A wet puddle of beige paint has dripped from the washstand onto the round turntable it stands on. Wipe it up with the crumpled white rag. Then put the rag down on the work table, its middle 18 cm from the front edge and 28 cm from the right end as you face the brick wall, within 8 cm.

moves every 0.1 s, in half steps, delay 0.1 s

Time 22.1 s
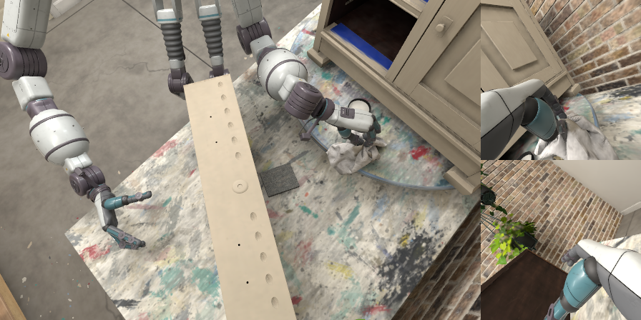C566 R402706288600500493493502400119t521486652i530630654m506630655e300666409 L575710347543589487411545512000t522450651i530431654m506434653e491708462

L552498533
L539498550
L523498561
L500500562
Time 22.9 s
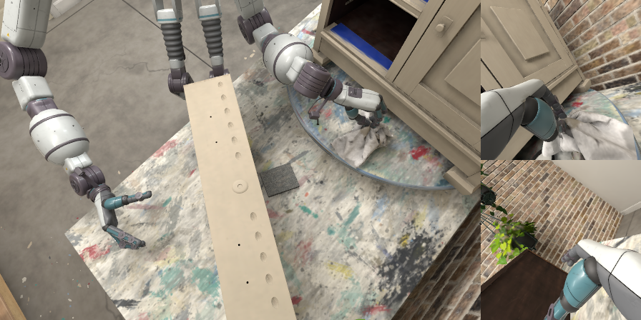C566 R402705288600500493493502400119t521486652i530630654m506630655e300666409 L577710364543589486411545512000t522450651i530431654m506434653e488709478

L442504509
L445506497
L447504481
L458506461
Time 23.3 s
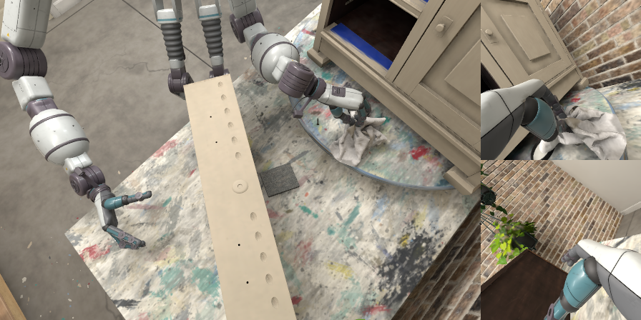C566 R402705288600500493493501400119t521486652i530630654m506630655e300666409 L566711364543589486411545512000t522450651i530431654m506434653e480710479

L474504446
L496504439
L516504442
L533504448
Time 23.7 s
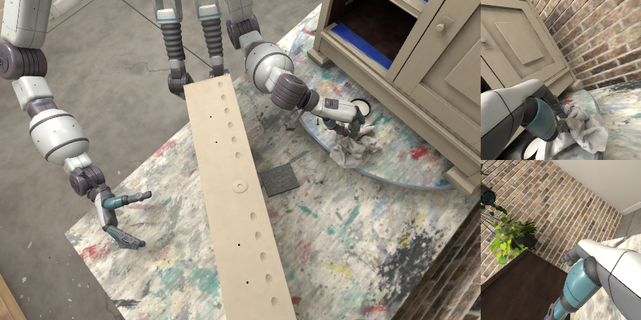C566 R402706288600500493493502400119t521486652i530630654m506630655e300666409 L564712353543589487411545512000t522450651i530431654m506434653e479710468

L541502458
L531500472
hold
hold
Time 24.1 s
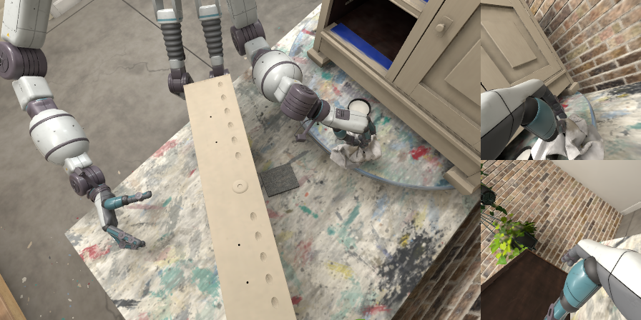C566 R402706288600500493493502400119t521486652i530630654m506630655e300666409 L570713347543589487411544512000t522450651i530431654m506434653e483709462

L500498502
hold
hold
hold
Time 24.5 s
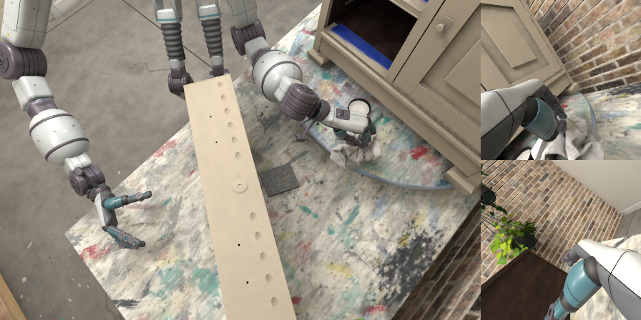C566 R403706288600500493493502400119t521486652i530630654m506630655e300666409 L570712347543589486411545512000t522450651i530431654m506434653e483709462

hold
hold
hold
hold
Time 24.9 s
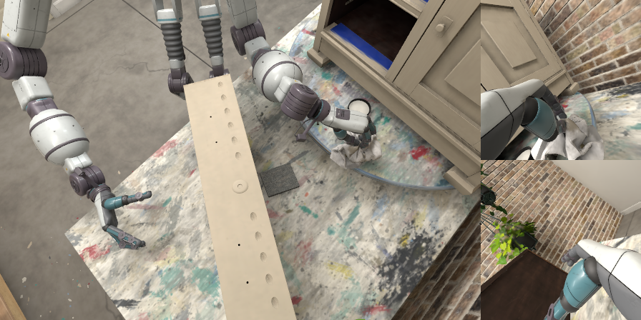C566 R402706288600500493493502400119t521486652i530630654m506630655e300666409 L570712347543589486411545512000t522450651i530431654m506434653e483709462

hold
hold
hold
hold
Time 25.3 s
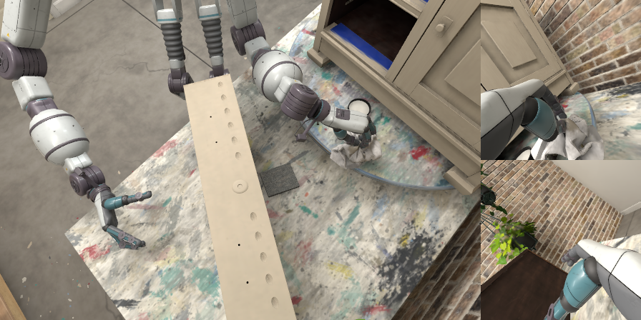C566 R402706288600500493493502400119t521486652i530630654m506630655e300666409 L570712347543589486411545512000t522450651i530431654m506434653e483709462

hold
hold
hold
hold
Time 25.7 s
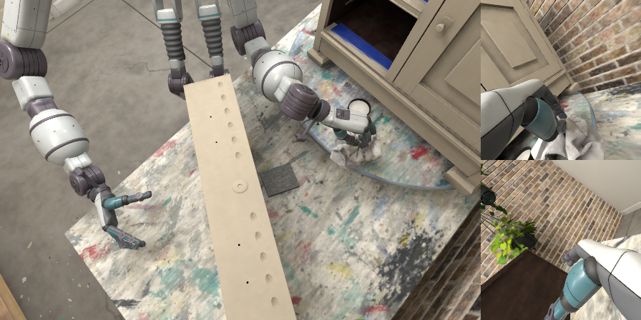C566 R402706288600500493493502400119t521486652i530630654m506630655e300666409 L570712347543589486411545512000t522450651i530431654m506434653e483709462

hold
hold
hold
hold
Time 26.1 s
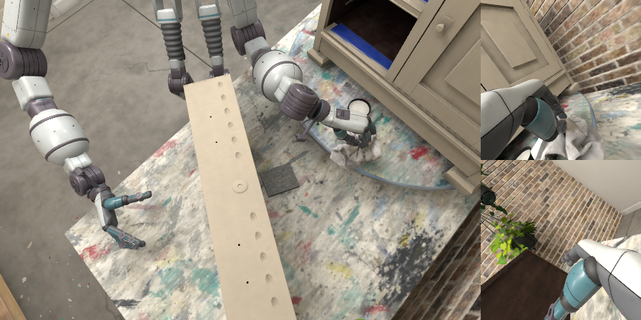C566 R402706288600500493493502400119t521486652i530630654m506630655e300666409 L570712347543589486411545512000t522450651i530431654m506434653e483709462

hold
hold
hold
hold
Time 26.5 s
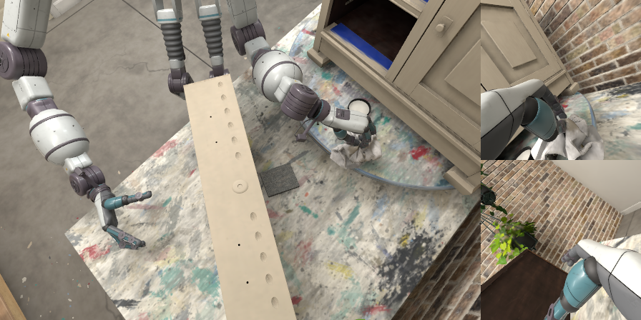C566 R402706288600500493493502400119t521486652i530630654m506630655e300666409 L570712347543589486411545512000t522450651i530431654m506434653e483709462

hold
hold
hold
hold
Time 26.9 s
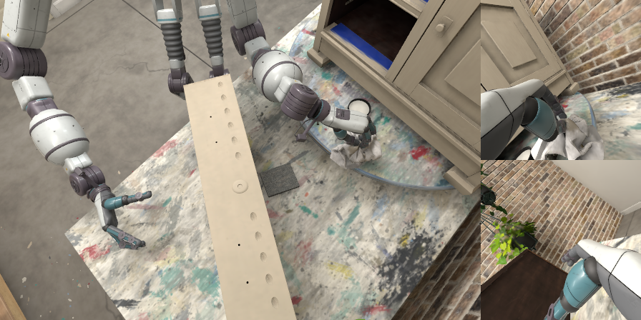C566 R402706288600500493493502400119t521486652i530630654m506630655e300666409 L570712347543589486411545512000t522450651i530431654m506434653e483709462

hold
hold
hold
hold
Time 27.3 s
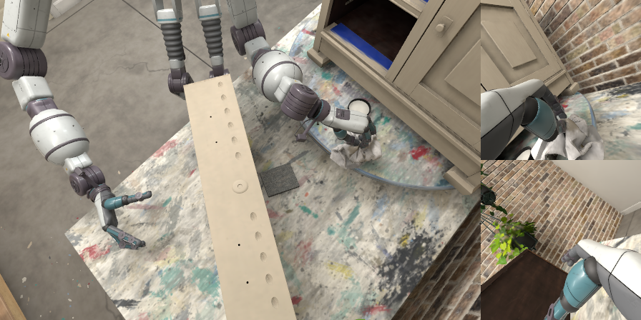C566 R402706288600500493493502400119t521486652i530630654m506630655e300666409 L570712347543589486411545512000t522450651i530431654m506434653e483709462

hold
hold
hold
hold
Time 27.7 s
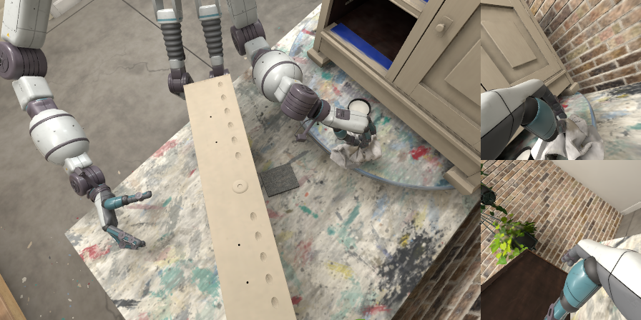C566 R402706288600500493493502400119t521486652i530630654m506630655e300666409 L570712347543589486411545512000t522450651i530431654m506434653e483709462

hold
hold
hold
hold
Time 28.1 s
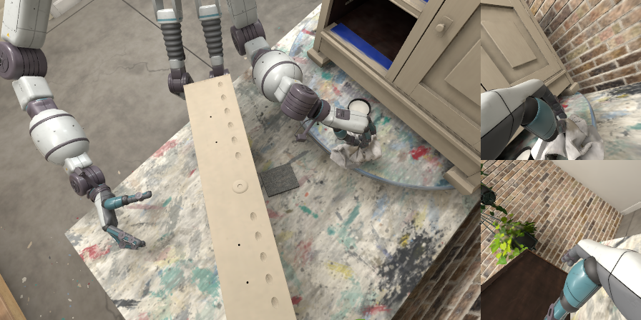C566 R402706288600500493493502400119t521486652i530630654m506630655e300666409 L570712347543589486411545512000t522450651i530431654m506434653e483709462

hold
hold
hold
hold
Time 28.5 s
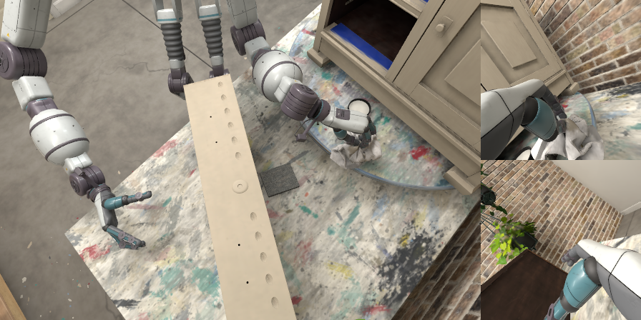C566 R402706288600500493493502400119t521486652i530630654m506630655e300666409 L570712347543589486411545512000t522450651i530431654m506434653e483709462

hold
hold
L500490500e512498501
L499480498e528498503
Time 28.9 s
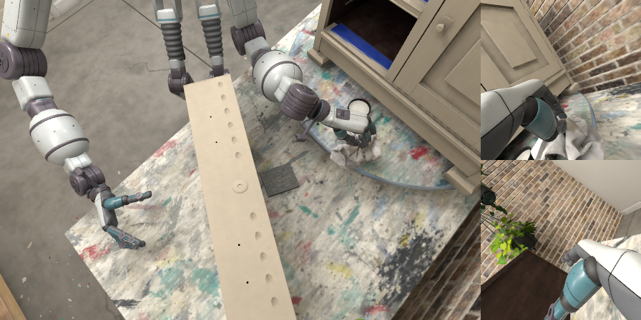C566 R402706288600500493493502400119t521486652i530630654m506630655e300666409 L570712347543589487411545512000t522450651i530431654m506434653e484709462

L497460495e558492506
L495446495e585486506
L496422491500502500500e588482494
L493412486502506500500e563484476
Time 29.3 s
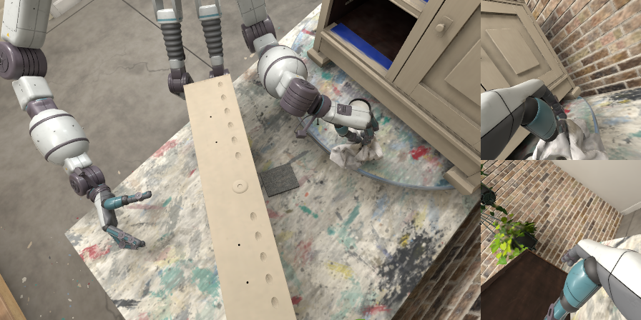C566 R402705288600500493493502400119t521486652i530630654m506630655e300666409 L569702346544589486412545512000t522450651i530431654m506434653e498707463

L491398475504512501500e543484459
L491394469504516501500e537480449
L494394464506520499500e543476447
L493400459506524499500e545474447
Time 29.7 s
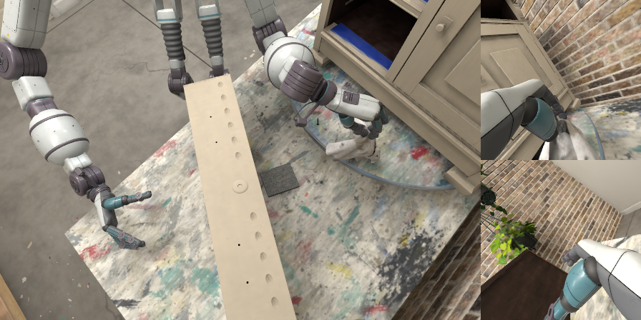C566 R402705288600500493493502400119t521486652i530630654m506630655e300666409 L567681340542589484413545522000t522450651i530431654m506434653e506703454

L497412462507524497500
L497430469504520499500
L497452479504514499500
L497468487502510500500
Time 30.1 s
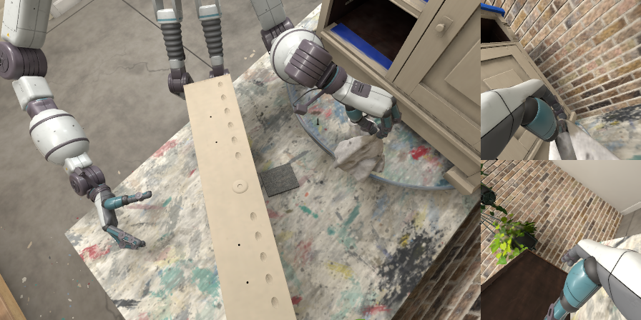C566 R402706288600500493493502400119t521486652i530630654m506630655e300666409 L566666333541589482418545536000t522450651i530431654m506434653e513698445

L499486494
hold
hold
hold
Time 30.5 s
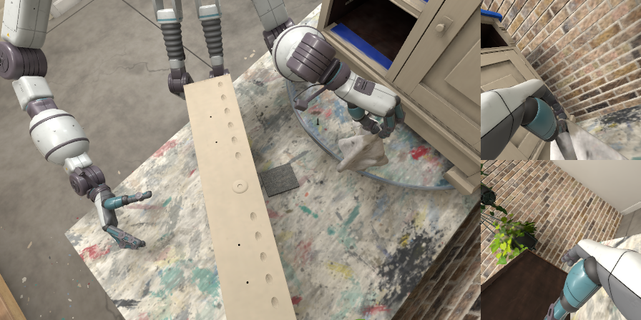C566 R402706288600500493493502400119t521486652i530630654m506630655e300666409 L566664333540590482419544538000t522450651i530431654m506434653e514697444

hold
hold
hold
hold
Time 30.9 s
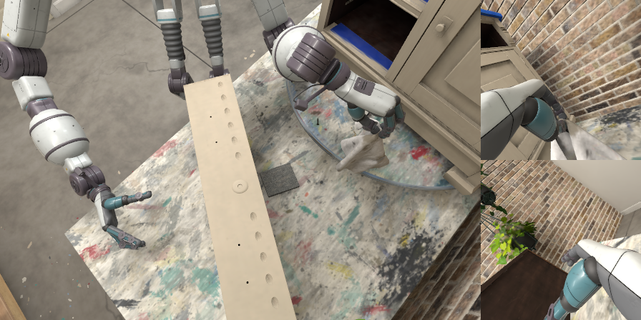C566 R402706288600500493493502400119t521486652i530630654m506630655e300666409 L566664333540590482419544538000t522450651i530431654m506434653e514697444

hold
hold
hold
hold
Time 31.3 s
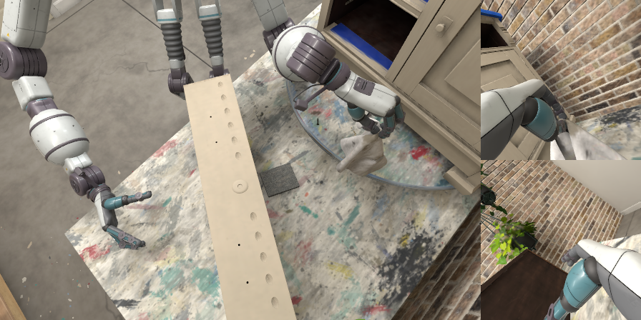C566 R402706288600500493493502400119t521486652i530630654m506630655e300666409 L566664333540590482419544538000t522450651i530431654m506434653e514697444

hold
hold
hold
hold
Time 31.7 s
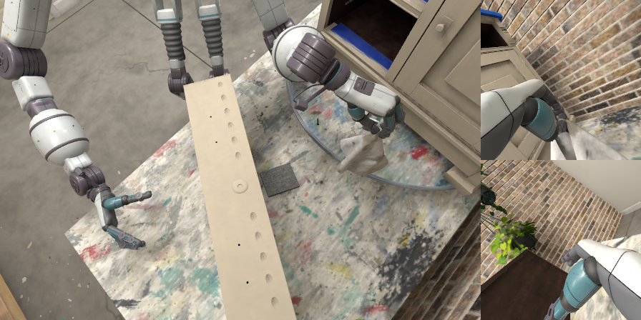C566 R402706288600500493493502400119t521486652i530630654m506630655e300666409 L566664333540590482419544538000t522450651i530431654m506434653e514697444

hold
hold
hold
hold
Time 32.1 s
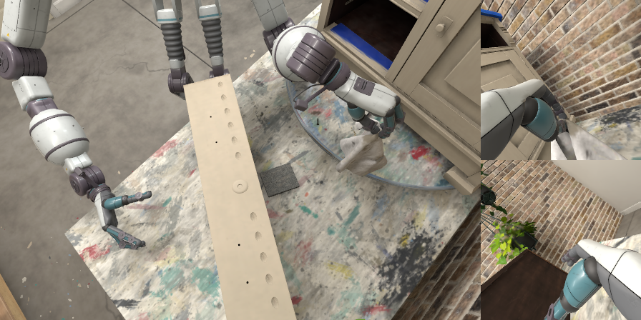C566 R402706288600500493493502400119t521486652i530630654m506630655e300666409 L566664333540590482419544538000t522450651i530431654m506434653e514697444

hold
hold
hold
hold
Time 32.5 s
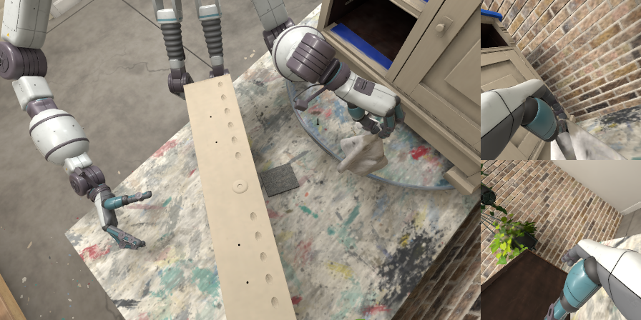C566 R402706288600500493493502400119t521486652i530630654m506630655e300666409 L566664333540590482419544538000t522450651i530431654m506434653e514697444

hold
hold
hold
hold
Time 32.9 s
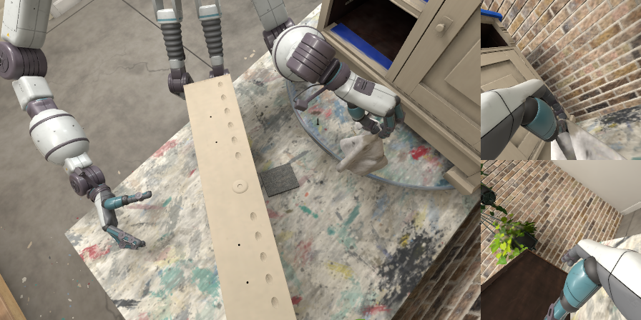C566 R402706288600500493493502400119t521486652i530630654m506630655e300666409 L566664333540590482419544538000t522450651i530431654m506434653e514697444

hold
hold
hold
hold
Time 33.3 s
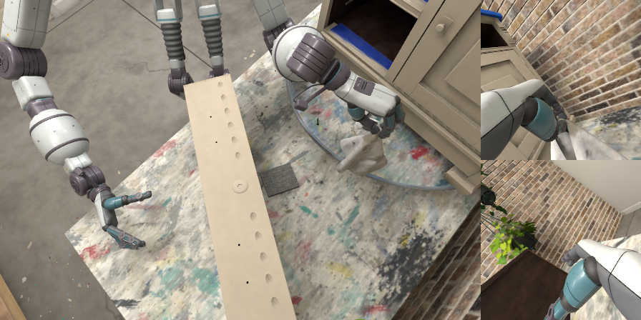C566 R402706288600500493493502400119t521486652i530630654m506630655e300666409 L566664333540590482419544538000t522450651i530431654m506434653e514697444

hold
hold
hold
hold
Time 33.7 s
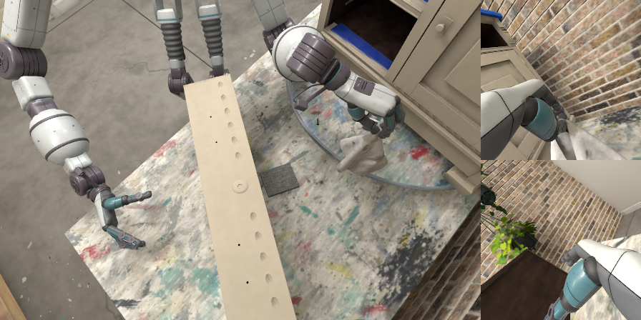C566 R402706288600500493493502400119t521486652i530630654m506630655e300666409 L566664333540590482419544538000t522450651i530431654m506434653e514697444

hold
hold
hold
hold
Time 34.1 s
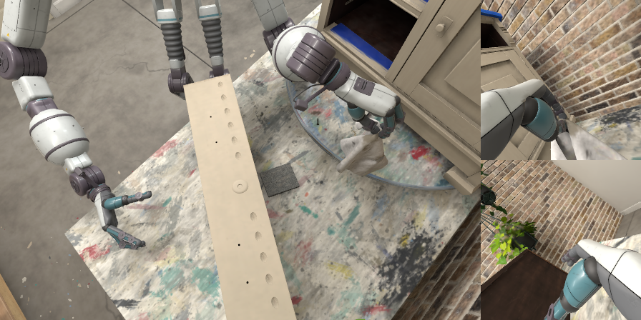C566 R402706288600500493493502400119t521486652i530630654m506630655e300666409 L566664333540590482419544538000t522450651i530431654m506434653e514697444

hold
hold
hold
hold
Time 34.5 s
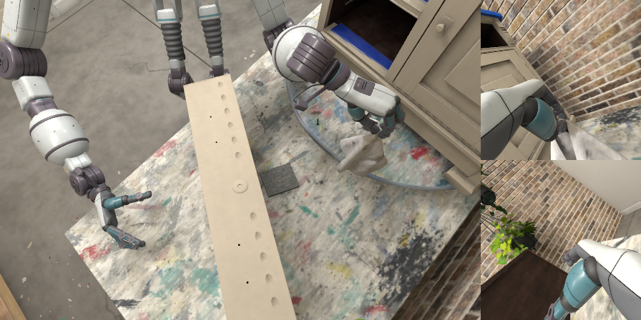C566 R402706288600500493493502400119t521486652i530630654m506630655e300666409 L566664333540590482419544538000t522450651i530431654m506434653e514697444

L502506509498496500500
L506514520498492501500
L511530540495484505500
L516542555492478506500e474520539
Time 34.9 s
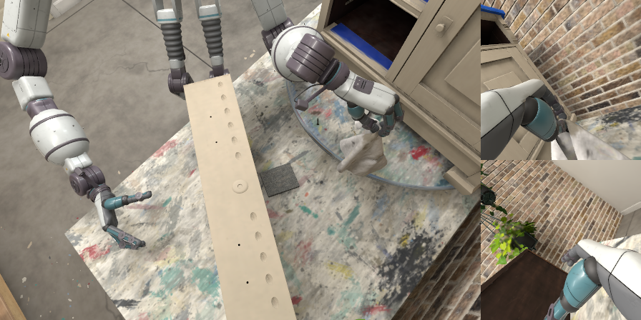C566 R402706288600500493493502400119t521486652i530630654m506630655e300666409 L568667336540590482416544532000t522450651i530431654m506434653e512699447

L519560568492474508500e466526556
L520570573492474506500e463526561
L518582564495478505500e462524567
L513590550498486501500e467520568
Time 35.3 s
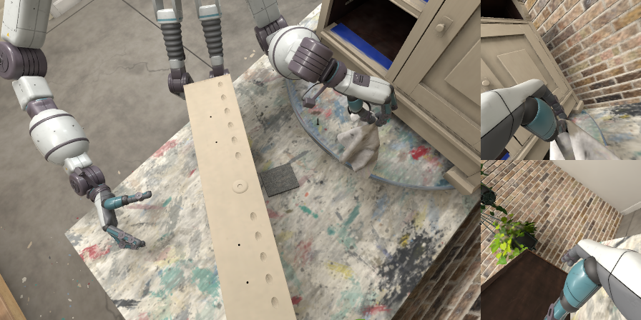C566 R402706288600500493493502400119t521486652i530630654m506630655e300666409 L571681350538591483410541515000t522450651i530431654m506434653e505704459

L509596533502494499500e476514566
L505602522505502497500e482512566
L503602513505506495500e488508561
L502600511505508495500e491504557
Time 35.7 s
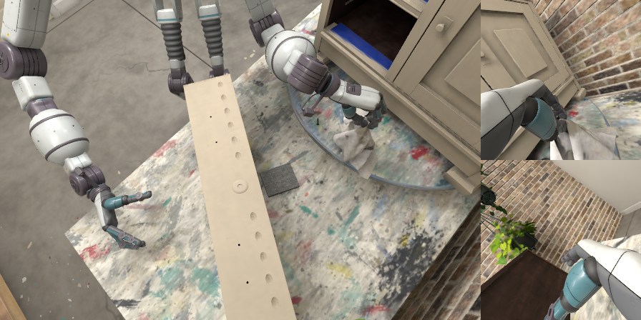C566 R402706288600500493493502400119t521486652i530630654m506630655e300666409 L573701356540590486411542516000t522450651i530431654m506434653e501707472

L500588510505508495500e493502548
L500574508505506497500e495500538
L501552506502504499500
L501534502
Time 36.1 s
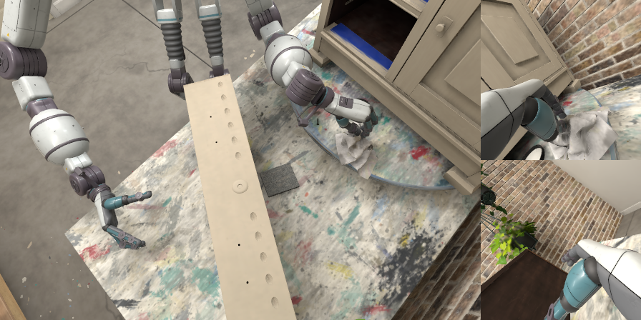C566 R402705288600500493493502400119t521486652i530630654m506630655e300666409 L573716357542590487412544521000t522450651i530431654m506434653e500707480

L500516502500502500500
hold
hold
hold
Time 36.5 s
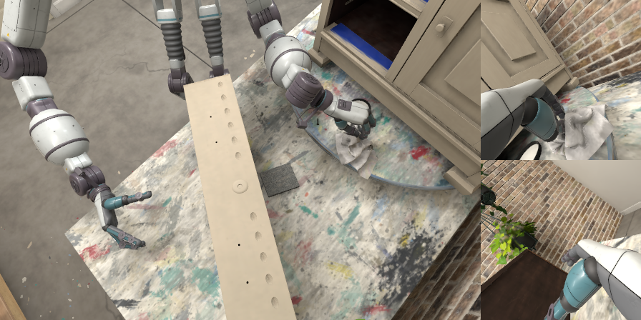C566 R402705288600500493493502400119t521486652i530630654m506630655e300666409 L573718358542590486413544521000t522450651i530431654m506434653e499707481

hold
hold
hold
hold
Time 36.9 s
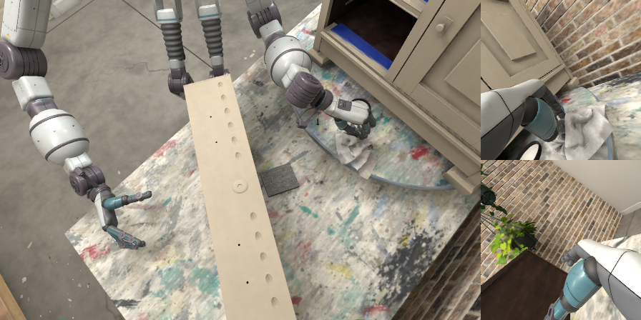C566 R402706288600500493493502400119t521486652i530630654m506630655e300666409 L573718358542590486413544521000t522450651i530431654m506434653e499707481

hold
hold
hold
hold
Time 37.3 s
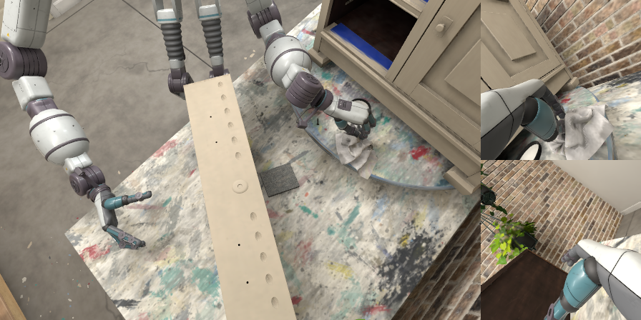C566 R402706288600500493493502400119t521486652i530630654m506630655e300666409 L573718358542590486413544521000t522450651i530431654m506434653e499707481

hold
hold
hold
hold
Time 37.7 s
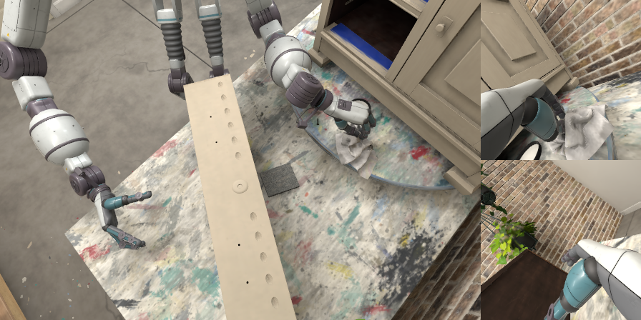C566 R402706288600500493493502400119t521486652i530630654m506630655e300666409 L573718358542590486413544521000t522450651i530431654m506434653e499707481

hold
hold
hold
hold
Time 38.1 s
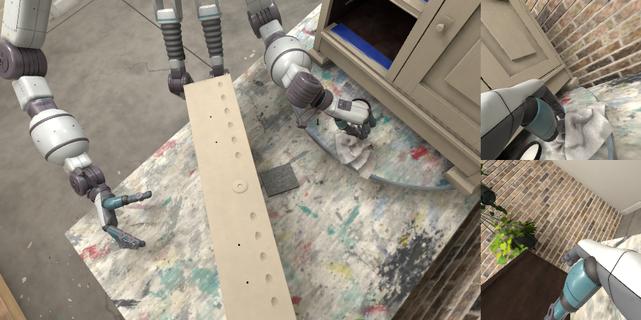C566 R402706288600500493493502400119t521486652i530630654m506630655e300666409 L573718358542590486413544521000t522450651i530431654m506434653e499707481

hold
hold
hold
hold
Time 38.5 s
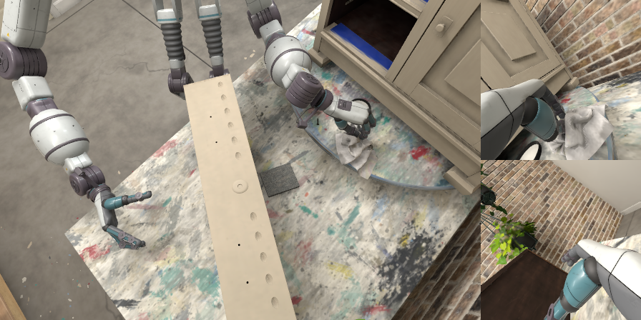C566 R402706288600500493493502400119t521486652i530630654m506630655e300666409 L573718358542590486413544521000t522450651i530431654m506434653e499707481

hold
hold
hold
hold
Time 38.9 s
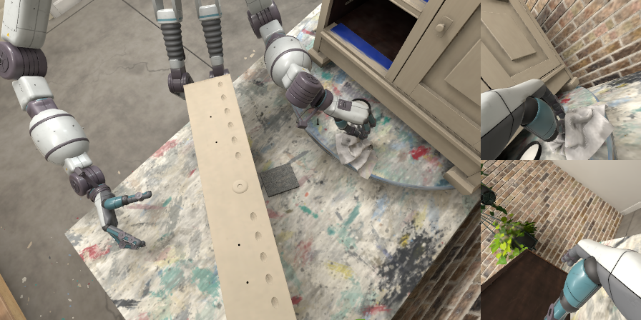C566 R402706288600500493493502400119t521486652i530630654m506630655e300666409 L573718358542590486413544521000t522450651i530431654m506434653e499707481

hold
hold
hold
hold
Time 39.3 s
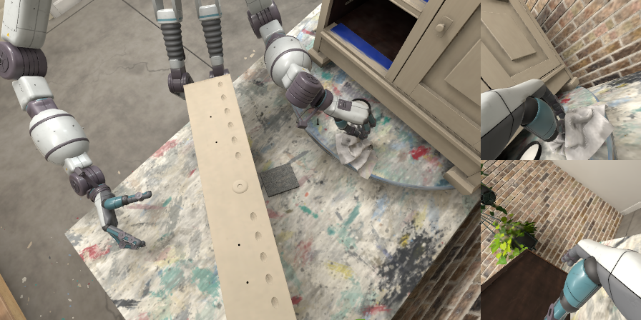C566 R402706288600500493493502400119t521486652i530630654m506630655e300666409 L573718358542590486413544521000t522450651i530431654m506434653e499707481

hold
hold
hold
hold
